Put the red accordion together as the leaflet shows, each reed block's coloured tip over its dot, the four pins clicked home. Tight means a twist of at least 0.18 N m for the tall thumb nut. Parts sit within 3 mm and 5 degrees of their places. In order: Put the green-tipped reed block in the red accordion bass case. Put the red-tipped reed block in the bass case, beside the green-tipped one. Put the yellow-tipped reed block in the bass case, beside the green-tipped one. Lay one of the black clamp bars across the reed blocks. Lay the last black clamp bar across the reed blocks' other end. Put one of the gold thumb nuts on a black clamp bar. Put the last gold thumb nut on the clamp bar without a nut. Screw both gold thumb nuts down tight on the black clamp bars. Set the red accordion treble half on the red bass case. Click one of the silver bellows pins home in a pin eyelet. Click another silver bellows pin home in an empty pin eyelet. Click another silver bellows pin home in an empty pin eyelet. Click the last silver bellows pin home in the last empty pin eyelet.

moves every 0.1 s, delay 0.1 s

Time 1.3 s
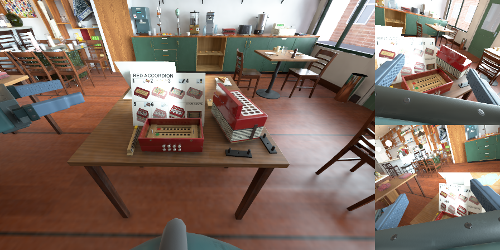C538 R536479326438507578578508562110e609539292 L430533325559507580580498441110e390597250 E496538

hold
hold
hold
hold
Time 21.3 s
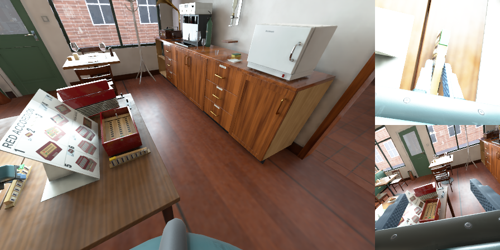C538 R536480326438506578578508562110e609540292 L328629326476585547589500545019e379589237 E496538

L504480493
L508475487
L512476481
L518481472
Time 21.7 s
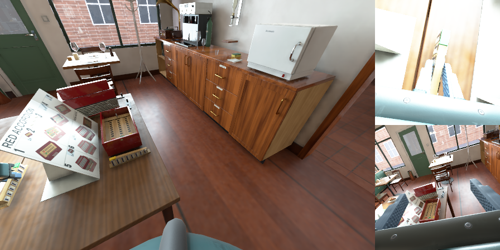C538 R536479326438507578578508562110e609539292 L330621322476585547589500545019e378588230 E496538

L523485465
L526488461500500499500e515511463
L526488460
L525489461
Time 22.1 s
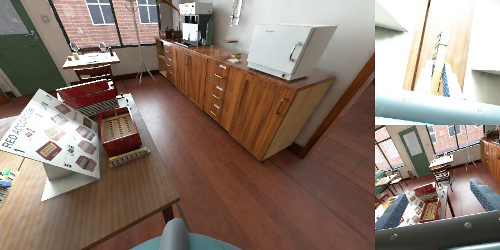C538 R536480326438507578578508562110e610540292 L340615308476585548589500545019e384592215 E496538

L525490463
L520491470
L514493478
L508497488
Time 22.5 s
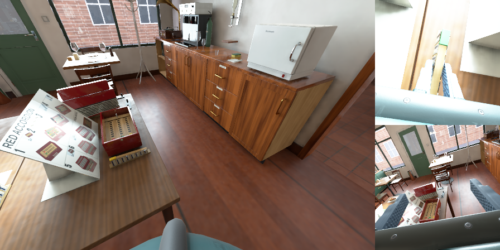C538 R536480326438506578578508562110e610540292 L349610294476585548589500545019e390594204 E496538

hold
hold
hold
L500499500
hold
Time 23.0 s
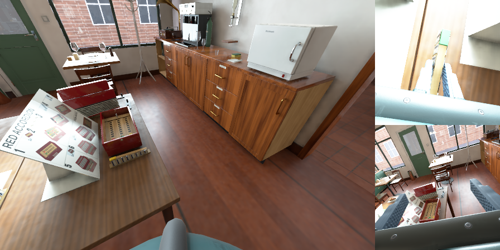C538 R536480326438507578578508562110e610540292 L350610292476585547589499545019e391595203 E496538

R500496500e500496500 L500495500e501497501
R500488500e500488500 L500488500e501490501
R500480500e500481500 L500479500e500481500
R500475500e499476501 L500474500e498476500
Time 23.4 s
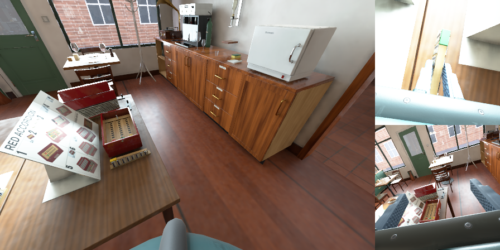C538 R536479326438506578578508562110e609539292 L350609292476585548589499545019e391595204 E496538

R500473500e498474502 L500472500e498476500
R500475500e499476501 L500475499e499478500
R501478500e500478500 L500477500e500479500
R501479500e500479500 L501479500e500479499
